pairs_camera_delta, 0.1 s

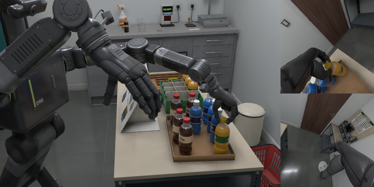R -21 24 588, 4 90 43, 92 13 -36, 96, tips 15 -12 123, 21 106 124, 4 106 125, -13 107 122, -28 104 102. L 331 104 1070, 3 90 43, -97 -7 22, 21, tips 15 -28 124, 24 -63 125, 6 -64 125, -10 -40 59, -21 -40 53. Base. Camera 731, -4 -90 -43

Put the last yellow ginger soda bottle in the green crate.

R: position x=+0 y=+0 z=+0 | L: position x=-1 y=-30 z=-13 rotation rx=-0.1 ry=+0.0 rz=-0.1 grip=-15 thumb thumb_x=+1 thumb_y=-10 thumb_z=-2 index index_x=-1 index_y=+6 index_z=-2 middle middle_x=+0 middle_y=+4 middle_z=-2 ring ring_x=+0 ring_y=-1 ring_z=-1 little little_x=+0 little_y=-1 little_z=-1 | base forward=+0 left=+0 turn_left=+0.0
